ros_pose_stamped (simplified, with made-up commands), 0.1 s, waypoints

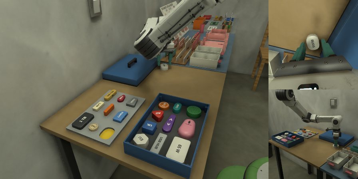R 645 -286 39, 1 0 -100, 87 49 1, 55. Base. Camera 313 694 488, 41 -75 -52, -89 -46 -5
pose: {position: {x: 0.6448, y: -0.2857, z: 0.0387}, orientation: {x: 0.507, y: 0.862, z: 0.002, w: 0.002}}
gripper: {position: 0.0551}
base: {forward: 0.0000, left: 0.0000, turn_left: 0.000}

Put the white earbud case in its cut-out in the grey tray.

pose: {position: {x: 0.6448, y: -0.2857, z: 0.0247}, orientation: {x: 0.507, y: 0.862, z: 0.002, w: 0.003}}
gripper: {position: 0.0351}
base: {forward: -0.0003, left: -0.0003, turn_left: 0.000}
